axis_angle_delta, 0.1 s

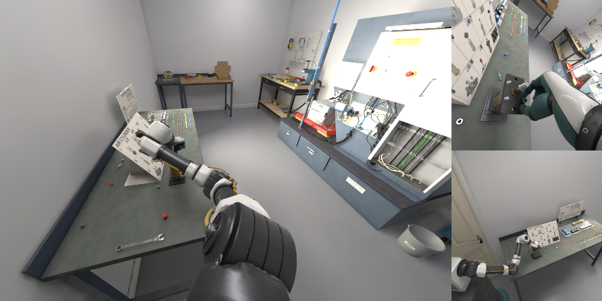R 435 -625 1039, 0 -3 -100, 17 -99 3, 7, tips 12 31 124, 19 61 126, 7 44 69, -10 42 61, -21 41 56. Base. Head -74 35. Camera 22 -91 1510, 21 -79 -58, -96 -27 1

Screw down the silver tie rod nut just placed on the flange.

position: 0.0 0.0 0.0; gripper: 0.0; thumb: -1.0 0.6 0.0; index: 0.8 -0.6 0.0; middle: 0.0 0.0 -0.1; ring: 0.0 0.0 0.0; little: 0.0 0.0 -0.1
head: 0.1 0.0
